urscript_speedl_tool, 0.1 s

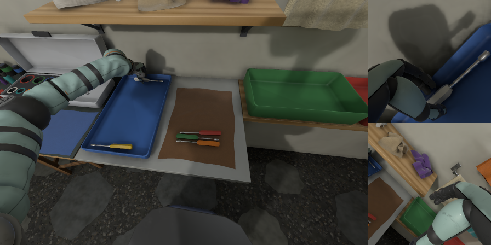R 124 -90 101, 0 100 0, 14 0 99, 81, tips 13 -10 103, 18 89 104, 3 90 105. L -221 427 557, 2 99 15, -14 15 -98, 29, tips 12 -18 105, 18 -60 105, 4 -58 104. Base. Head 9 41. Camera 455, -3 83 55, 100 4 0

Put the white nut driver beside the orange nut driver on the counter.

speedl(in_tool([0.000, 0.000, 0.000, 0.00, 0.00, 0.00]), a=5) # right
rq_move(0) # right
set_thumb([0.000, 0.000, 0.000]) # right
set_index([0.000, 0.000, 0.000]) # right
set_middle([0.000, 0.000, 0.000]) # right
speedl(in_tool([0.000, -0.014, -0.063, 0.00, 0.00, 0.00]), a=5) # left
rq_move(159) # left
set_thumb([0.000, 0.000, 0.000]) # left
set_index([0.000, 0.000, 0.000]) # left
set_middle([0.000, -0.011, -0.003]) # left
set_base([0.000, 0.000, 0.00])
set_head([0.00, 0.00])
